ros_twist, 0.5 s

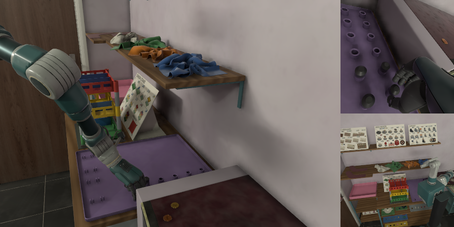R 387 -486 47, 14 6 -99, 39 -92 0, 29, tips 15 24 125, 21 68 126, 4 69 125, -12 70 122, -28 71 109. Base. Camera -66 -1144 679, 64 67 -38, 73 -69 1

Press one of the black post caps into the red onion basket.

twist: {linear: {x: 0.000, y: 0.000, z: -0.003}, angular: {x: 0.00, y: 0.00, z: 0.00}}
gripper: {position: 0.004}
thumb: {thumb_x: 0.000, thumb_y: 0.004, thumb_z: 0.000}
index: {index_x: 0.000, index_y: -0.006, index_z: 0.001}
middle: {middle_x: 0.000, middle_y: -0.015, middle_z: 0.000}
ring: {ring_x: 0.000, ring_y: -0.015, ring_z: 0.000}
little: {little_x: 0.000, little_y: -0.017, little_z: 0.000}
cmd_vel: {linear: {x: 0.000, y: 0.000}, angular: {z: 0.000}}
